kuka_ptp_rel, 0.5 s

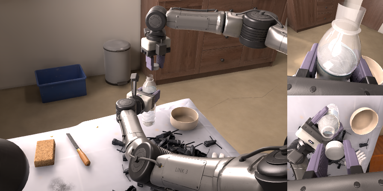R joints 95 11 -95 50 96 -90 -128, 684 -88 273, 0 0 -100, -21 -98 0, 31. L joints 53 0 -45 42 124 -43 -93, 699 -85 145, 32 -95 -6, -95 -32 0, 53. Torso joints 137. Base. Camera -15 574 722, 64 -56 -52, -65 -76 2

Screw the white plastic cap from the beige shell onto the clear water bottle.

R: PTP_REL {A1 -0.39, A2 -3.49, A3 0.30, A4 -5.64, A5 -0.54, A6 -0.69, A7 -7.59}
R: GRIP(25.3)
L: PTP_REL {A1 -0.04, A2 0.11, A3 -0.04, A4 0.16, A5 -0.03, A6 0.02, A7 0.10}
L: GRIP(47.8)
